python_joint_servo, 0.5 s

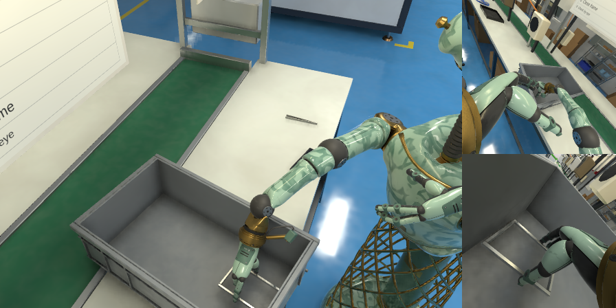R joints 108 -16 -4 38 35 -38 -36, 561 -7 45, -4 6 -100, 85 53 0, 53, tips 12 -5 105, 12 83 105, 5 38 53. L joints 152 66 95 128 112 69 -45, 301 81 356, 22 -91 -36, -88 -35 33, 81, tips 13 10 103, 18 -89 104, 3 -89 105. Torso joints 582. Camera 779 413 908, -29 -67 -68, -92 39 0
right.servo_j([1.879, -0.279, -0.065, 0.660, 0.607, -0.666, -0.621])
right.gripper.move(0.053)
right.move_thumb(0.012, -0.005, 0.105)
right.move_index(0.012, 0.083, 0.105)
right.move_middle(0.005, 0.038, 0.053)
left.servo_j([2.645, 1.146, 1.654, 2.242, 1.963, 1.199, -0.787])
left.gripper.move(0.081)
left.move_thumb(0.013, 0.010, 0.103)
left.move_index(0.018, -0.089, 0.104)
left.move_middle(0.003, -0.089, 0.105)
torso.move(0.582)

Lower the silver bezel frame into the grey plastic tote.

right.servo_j([1.849, -0.283, -0.060, 0.659, 0.607, -0.636, -0.630])
right.gripper.move(0.038)
right.move_thumb(0.012, 0.008, 0.107)
right.move_index(0.013, 0.070, 0.107)
